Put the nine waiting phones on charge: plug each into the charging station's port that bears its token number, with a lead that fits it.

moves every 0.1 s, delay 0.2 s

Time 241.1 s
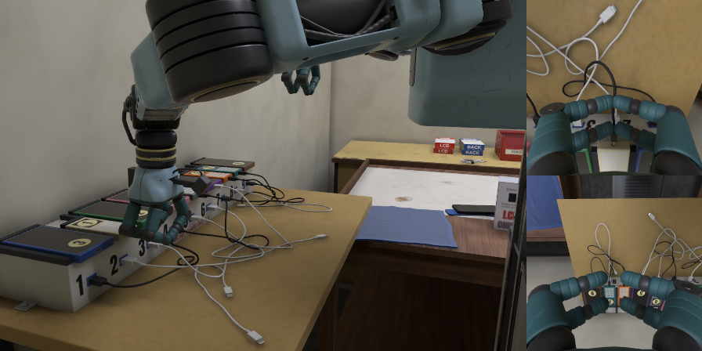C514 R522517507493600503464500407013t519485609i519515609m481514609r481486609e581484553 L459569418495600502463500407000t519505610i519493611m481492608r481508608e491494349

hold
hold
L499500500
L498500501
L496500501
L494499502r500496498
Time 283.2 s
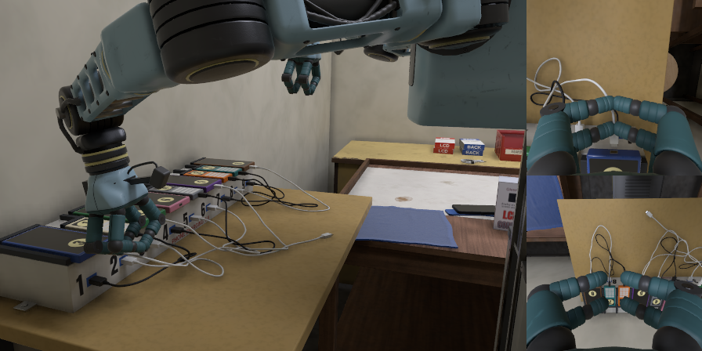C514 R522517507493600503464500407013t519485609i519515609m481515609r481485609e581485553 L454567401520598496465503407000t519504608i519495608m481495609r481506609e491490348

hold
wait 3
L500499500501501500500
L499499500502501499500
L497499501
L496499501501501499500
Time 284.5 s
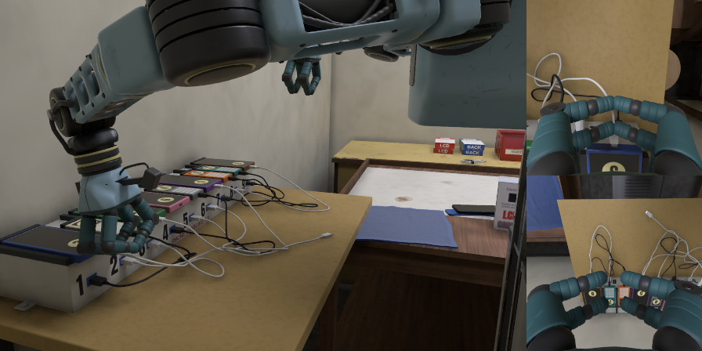C514 R523517507493600503464500407013t519485609i519515609m481515609r481485609e581485553 L452567401521598497464505407000t519504608i519495608m481495609r481506609e491490349

hold
hold
L498499501501500501500
L497499501
L496500501502500502500
L494500502
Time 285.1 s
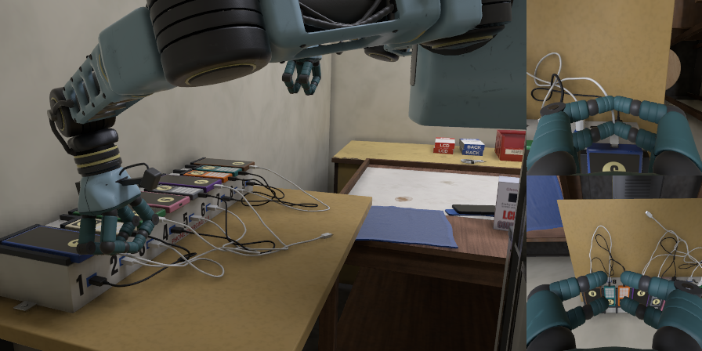C514 R523517507493600503464500407013t519485609i519515609m481515609r481485609e581485553 L452567401520598498464505407000t519504608i519495608m481495609r481506609e491491349

L493500503502500502500
hold
L494499502
hold
hold
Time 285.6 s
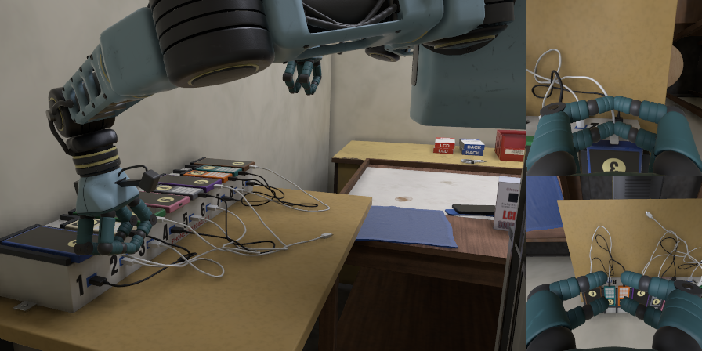C514 R523517507493600503464500407013t519485609i519515609m481515609r481485609e581485553 L450567402518598500463507407000t519504608i519495608m481495609r481506609e491491349

hold
hold
R500504496500506499500 L498499501t500490491i500516484m500516483r500484483
R501509490500513499500 L499499501t500501496i500504493m500504492r500496492
R503518481499525499500e488503496 L500499500t500514501i500488500m500488499r500511499
R504525474499535499500 L502499499t500518501i500482501m500482500r500517500
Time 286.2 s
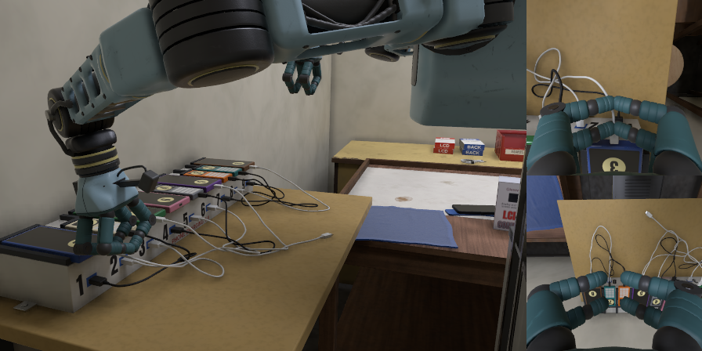C514 R523518506494600503461500408013t519485609i519515609m481515609r481485609e580485553 L450567402518598500463507407000t519504608i519495608m481495609r481506609e491491349

R505531469499544499500 Lm500480502r500519502
R506532466498548499500 Lt500508501m500489502
R506534466498550499500 L504497499501500501500r500505501
R505534467497550500500 L504494499501500502500
R504535468497550500500 L506488498502500504500r500499500
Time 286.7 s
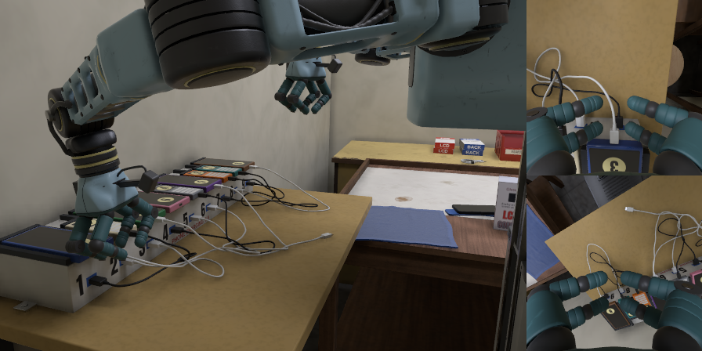C514 R523528496497600504422501438013t519485609i519515609m481515609r481485609e573489551 L450567402518598500463507407028t519522609i519479609m481477609r481523609e491491348

R503534469497550500500 L509480498502500506500t500495500i500505500m500505500r500495500
R503535471497550500500 L516468496502500507500r500495500
R503535472497550501500 L524457495501500508500t500495500m500505500r500495500e517481471
R504535473497550502500 L532446493500499507500t500495500i500505500m500505500r500495500
R504534474498550502500 L537440493500499507500t500498500i500502500m500503500r500497500
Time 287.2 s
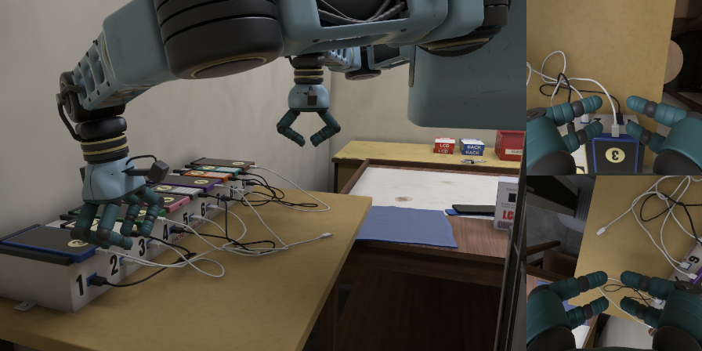C514 R524545481501600501401501515013t519485609i519515609m481515609r481485609e564500544 L454559401510599503463506407022t519519609i519481609m481480609r481520609e496486339

R505535476498547502500e495524486 L540437492499499506500t500497498i500505498m500505497r500495497
R504537477498542502500 L541436492499499505500t500499500i500502500m500502500r500497500
R505541478499532502500 L540437492499499505500t500497499i500504498m500504498r500496498
R505544479499521502500 L538441492499499504500t500495497i500507496m500507496r500493496
R504540483 L531452494499500503500t500500501i500499501m500500501r500500501
